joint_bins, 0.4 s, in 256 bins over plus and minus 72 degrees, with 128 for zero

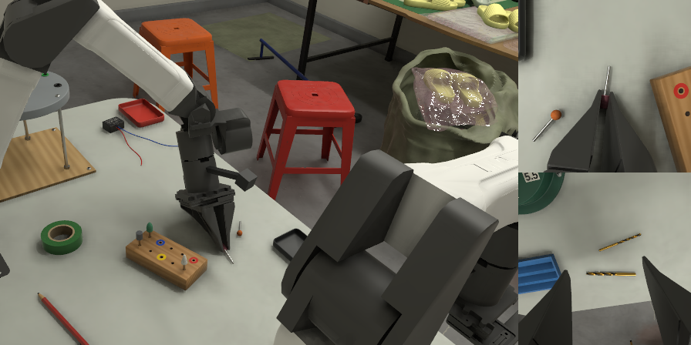R joints 0 28 71 84 90 0, 398 -296 114, -6 1 -100, -1 100 1, 75. L joints 19 27 106 41 62 101, 389 64 14, -7 -47 -88, -99 16 0, 9. Camera -17 -415 598, 57 59 -57, 76 -64 11

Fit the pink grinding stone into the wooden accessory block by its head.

128 128 128 128 128 128 255 128 127 127 133 128 128 14
